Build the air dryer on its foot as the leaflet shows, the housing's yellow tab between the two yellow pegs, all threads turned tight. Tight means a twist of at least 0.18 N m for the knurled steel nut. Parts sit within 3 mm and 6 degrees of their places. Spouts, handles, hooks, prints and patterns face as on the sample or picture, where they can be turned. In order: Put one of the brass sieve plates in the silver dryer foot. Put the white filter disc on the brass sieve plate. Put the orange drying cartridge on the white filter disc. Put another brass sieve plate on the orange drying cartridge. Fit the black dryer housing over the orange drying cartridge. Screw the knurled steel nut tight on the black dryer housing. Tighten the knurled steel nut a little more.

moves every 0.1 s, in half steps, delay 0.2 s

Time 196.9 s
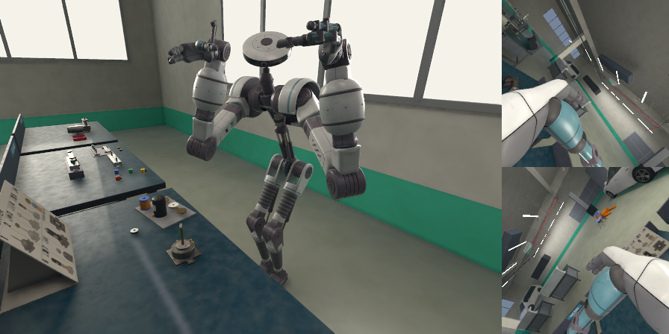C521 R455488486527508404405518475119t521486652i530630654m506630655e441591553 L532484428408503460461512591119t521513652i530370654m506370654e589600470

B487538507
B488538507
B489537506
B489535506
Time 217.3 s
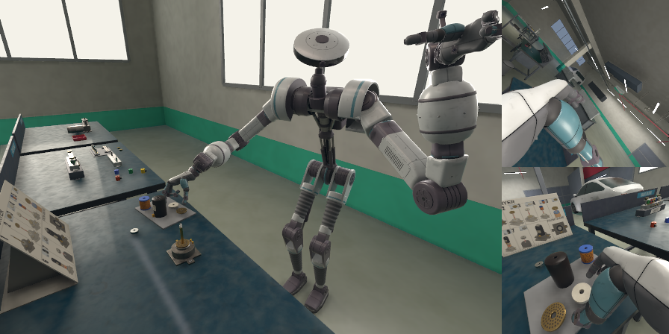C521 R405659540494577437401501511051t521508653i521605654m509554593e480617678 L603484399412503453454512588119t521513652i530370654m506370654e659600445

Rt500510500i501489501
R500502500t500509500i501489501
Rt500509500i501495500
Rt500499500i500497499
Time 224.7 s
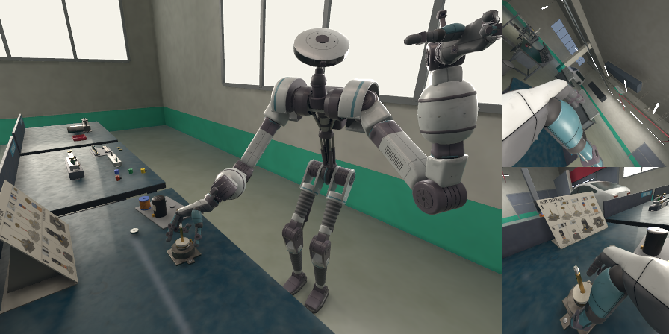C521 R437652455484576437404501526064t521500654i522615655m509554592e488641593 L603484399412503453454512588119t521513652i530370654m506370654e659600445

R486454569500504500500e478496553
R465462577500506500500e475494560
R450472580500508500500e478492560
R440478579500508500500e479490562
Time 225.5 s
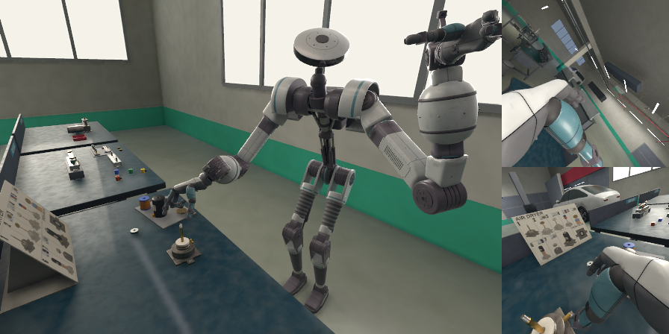C521 R424639483478575438406501534064t521500654i522615655m509554592e480639614 L603484399411503454454512588119t521513652i530370654m506370654e659600445

R438480578500508500500e481480561
R439482577500508500500e483478560
R439482577499508503500e485476560
R438482578499508503500e485476560
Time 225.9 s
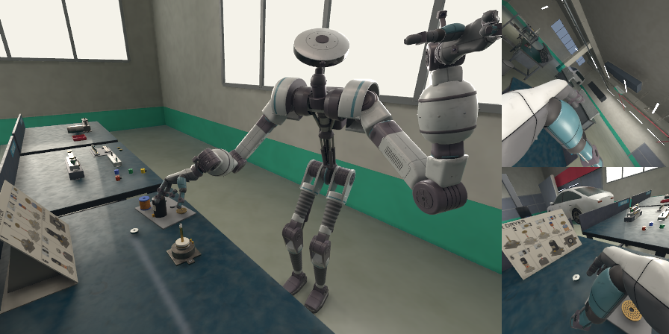C521 R410635500475575439408501539064t521500654i522615655m509554593e476635628 L603484399411503454454512588119t521513652i530370654m506370654e659600445

R438482578500506500500e487476559
R438486578500508500500e491476557
R439492580498508501500e495476557
R441504580498508501500e499478559
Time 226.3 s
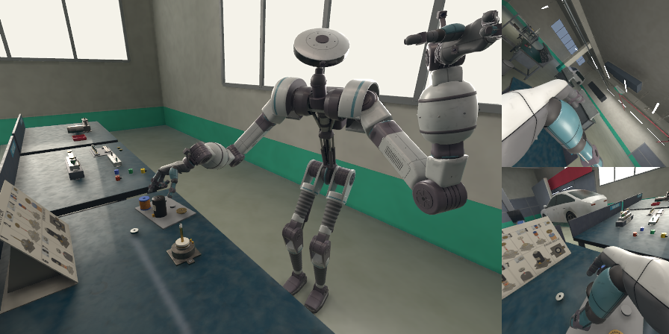C521 R397631517472575440410501543064t521500654i522615655m509554593e473630641 L603484399411503454454512588119t521513652i530370654m506370654e659600445

R443512579501506502500e503480559
R448520576501506502500e507482554
R455524568498506501500e509486546
R467522550498506501500e508492533
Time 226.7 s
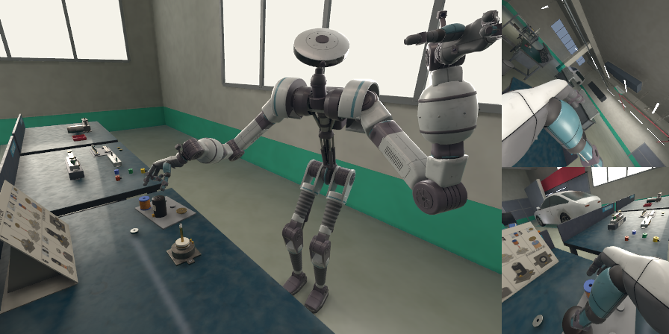C521 R384632534468574441412500548064t522500654i522615655m509554593e473625654 L603484399411503454454512588119t521513652i530370654m506370654e659600445

R479514531
R489506516
hold
hold
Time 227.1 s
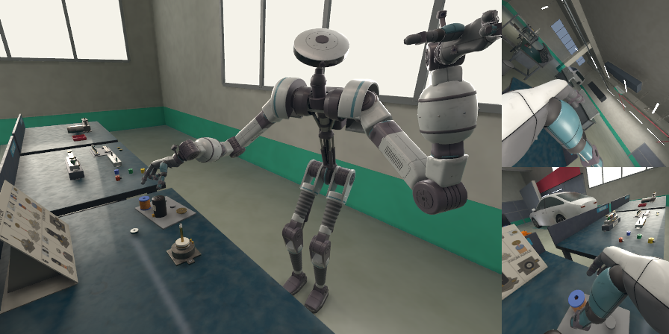C521 R377636545466573441414500551064t522500654i522615655m509554593e474623662 L603484400412503453454512588119t521513652i530370654m506370654e659600445

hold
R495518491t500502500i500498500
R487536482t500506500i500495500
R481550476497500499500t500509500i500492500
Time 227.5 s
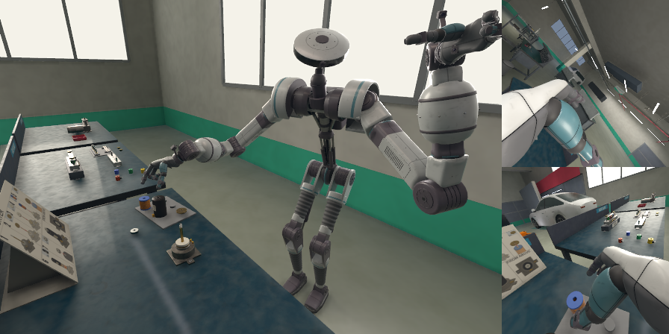C521 R376636546465573441414500551064t522501654i522615655m509554593e474622662 L603484399412503453454512588119t521513652i530370654m506370654e659600445

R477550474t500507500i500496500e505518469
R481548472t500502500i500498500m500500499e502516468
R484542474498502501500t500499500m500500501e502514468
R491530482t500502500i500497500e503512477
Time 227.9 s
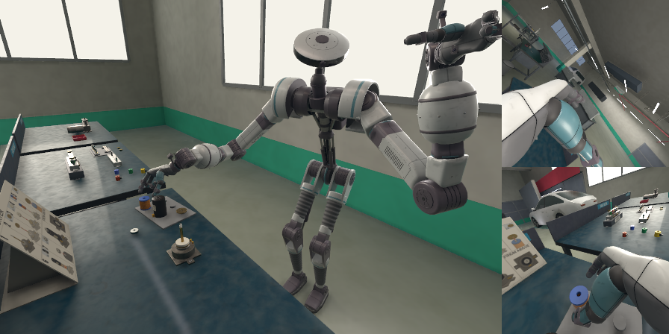C521 R372647541466573441414501551052t522509654i522608655m509554592e475626656 L603484399412503453454512588119t521513652i530370654m506370654e659600445

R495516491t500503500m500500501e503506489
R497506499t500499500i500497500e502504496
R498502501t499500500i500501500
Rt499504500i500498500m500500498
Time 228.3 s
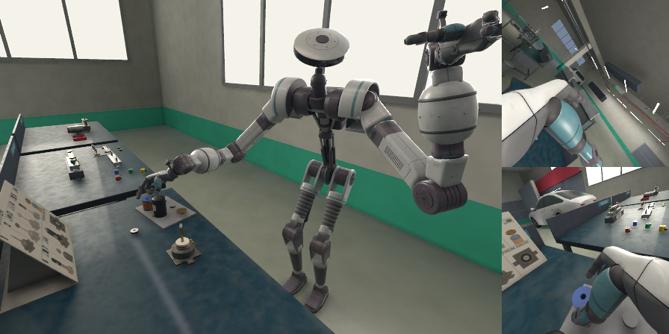C521 R370652537465572440414501551052t522508653i522606655m509554593e476628651 L603484399412503453454512588119t521513652i530370654m506370654e659600445

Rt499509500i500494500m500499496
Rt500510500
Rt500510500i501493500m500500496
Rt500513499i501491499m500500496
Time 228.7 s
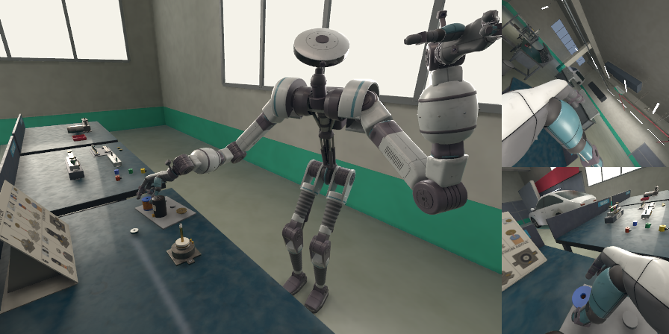C521 R370652537465572440414501551049t522509653i522602655m509554591e476629651 L603484399412503453454512588119t521513652i530370654m506370654e659600445

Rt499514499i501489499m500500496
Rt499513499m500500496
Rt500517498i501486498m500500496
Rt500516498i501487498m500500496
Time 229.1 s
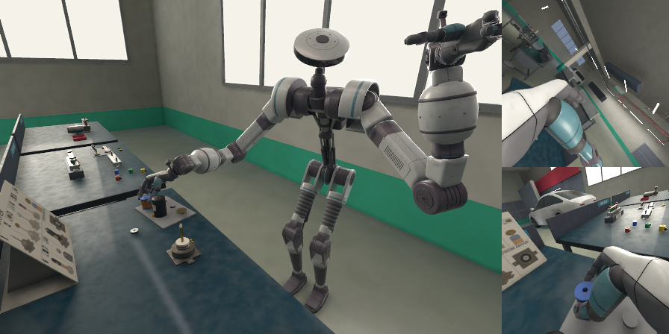C521 R370652537465572440414501551030t522522653i523591654m509554586e476629651 L603484399412503453454512588119t521513652i530370654m506370654e659600445

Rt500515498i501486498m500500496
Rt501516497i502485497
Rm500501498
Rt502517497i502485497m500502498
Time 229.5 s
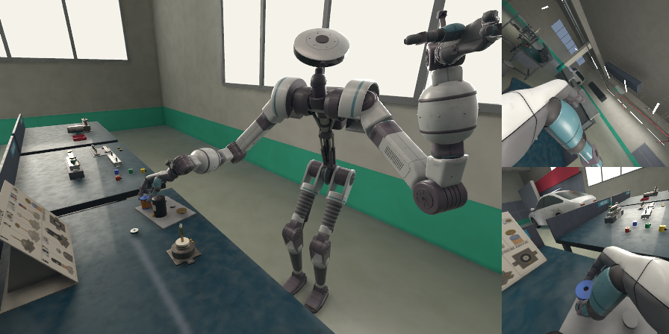C521 R370652537465572440414501551026t521525653i522588654m509554581e476629651 L603484399412503453454512588119t521513652i530370654m506370654e659600445

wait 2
R500486500500498500500
R500464500500496500500
R498436501500494500500
R498416501500492500500e470464516
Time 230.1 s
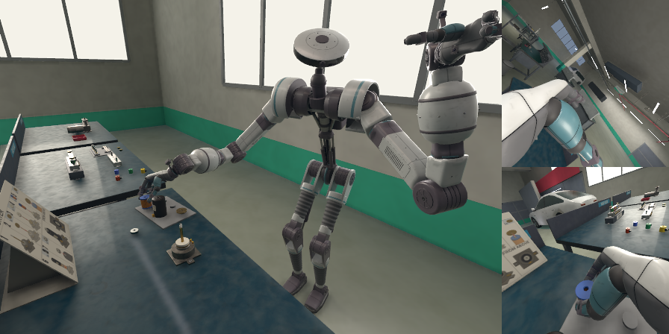C521 R370650537466572440414501551027t521525653i522588654m509556579e476628651 L603484399412503453454512588119t521513652i530370654m506370654e659600445

R503404493500490500500e463458513
R511400484502490499500e463462504
R528422462501486497500e469476488
R543448436499484498500e479490473
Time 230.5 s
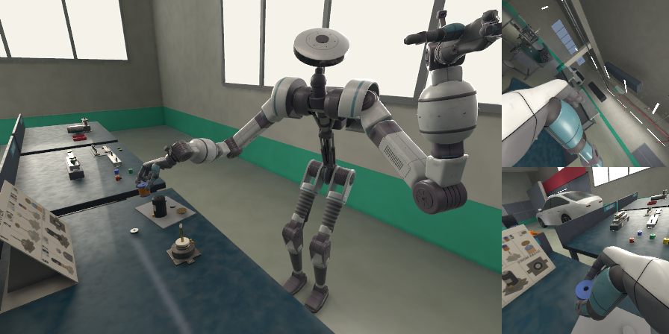C521 R370632536469572438411501545027t522525653i522588654m509556579e470622654 L603484400412503453454512588119t521513652i530370654m506370654e659600445

R554474420500482500500e488504458
R559484412500484500500e493512450
R560492414500484500500e495514447
R560492414500486500500e496514444
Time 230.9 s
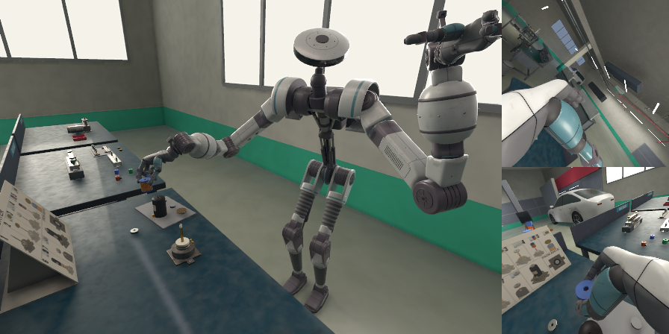C521 R380622522477573435406501535027t522525653i522588654m509556579e465620649 L603484399412503453454512588119t521513652i530370654m506370654e659600445

R560492414500486500500e497514441
R560492414500484500500e498514440
R560492414500484500500e498512440
R560490414500484500500e499510437
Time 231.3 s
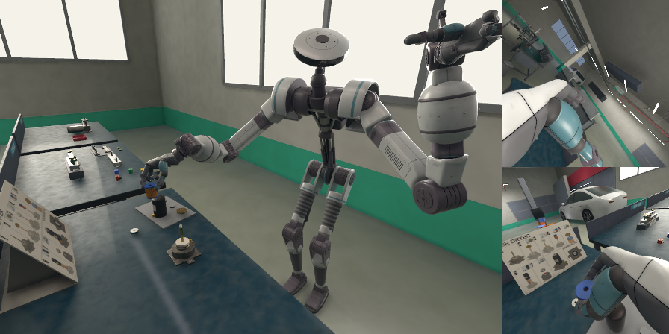C521 R394620504483573434403501525027t522525653i522588654m509556579e464623637 L603484399412503453454512588119t521513652i530370654m506370654e659600445

R560492414499486498500e501508433
R560492414499486498500e503506432
R560492414500484500500e503504435
R558492415500480500500e501502436
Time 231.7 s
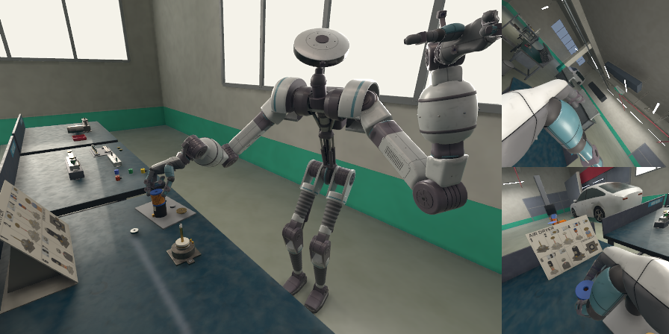C521 R407619485491573432401501514027t522525653i522588654m509556579e464625623 L603484399412503453454512588119t521513652i530370654m506370654e659600445

R559492420500484500500e504502437
R558492427500488500500e509502438
R549492442500492500500e511502449
R536496459500494500500e509502464
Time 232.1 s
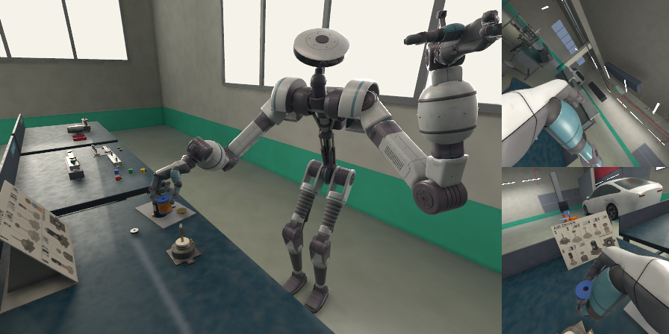C521 R420617467499574432400501502027t522525653i522588654m509556579e465626609 L603484399412503453454512588119t521513652i530370654m506370654e659600445

R521498478
R507500493
hold
hold
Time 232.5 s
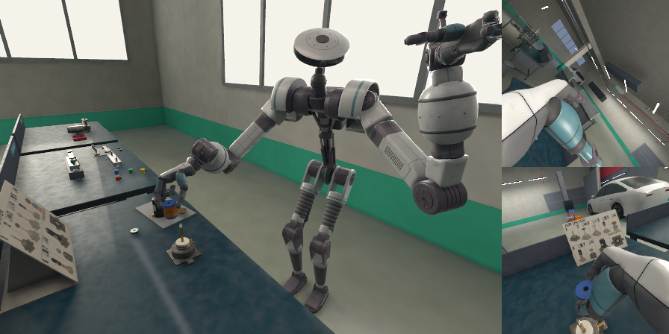C521 R427616459501574433400501499027t522525653i522588654m509556579e467626600 L603484399412503453454512588119t521513652i530370654m506370654e659600445

R518502491496500509500
R536502483493500516500
R547506478494500513500
R545502477e516512483
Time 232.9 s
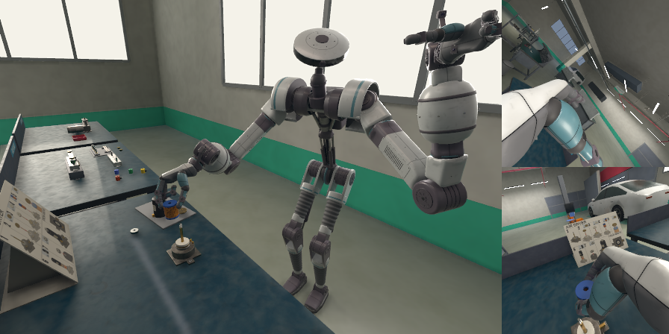C521 R429617458498573431400497499027t522525653i522588654m509556579e468627600 L603484399412503453454512588119t521513652i530370654m506370654e659600445

R530508484
R517514490
R507520496
R502522499
